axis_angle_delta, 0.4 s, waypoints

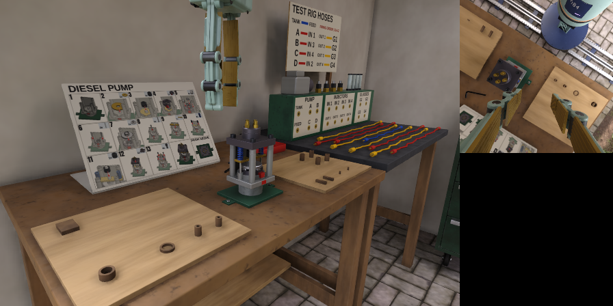R 589 43 241, 0 0 -100, -43 90 0, 70. Camera 141 435 283, 71 -65 -26, -68 -74 1

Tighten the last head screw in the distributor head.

done
